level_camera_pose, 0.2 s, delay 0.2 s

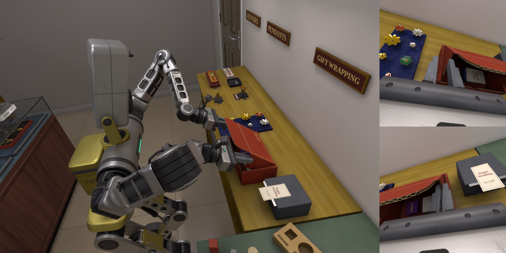R 129 599 563, 90 42 8, 7 4 -100, 2. L 94 589 769, 88 47 5, 8 -5 -100, 20. Base. Camera 728, -9 60 80, 99 14 0
R532650391590542508507504400002 L523647442588547505508495400020 B500500500

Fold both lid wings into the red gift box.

R532650391590543508507504400000 L530643453577562482489485402060
